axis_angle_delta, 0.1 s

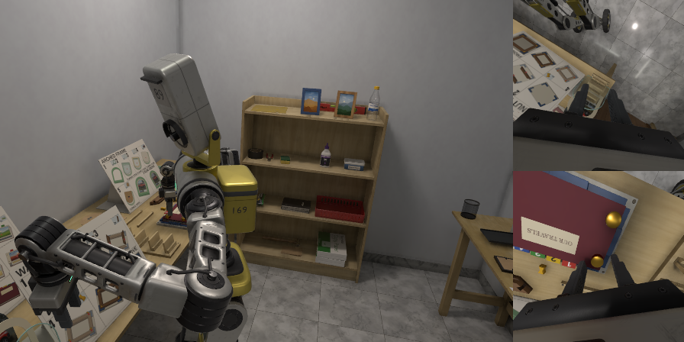R 125 -551 69, 0 0 -100, -10 100 0, 45. L 339 368 311, -5 -26 -97, 19 95 -26, 36. Base. Camera 149 1017 846, -25 -91 -34, -97 25 6

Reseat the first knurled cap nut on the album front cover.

right position: -1.0 0.5 0.0; rotation: 0.00 0.00 1.00 8.5
left position: 0.0 0.0 0.0
base: 0.0 0.0 0.0
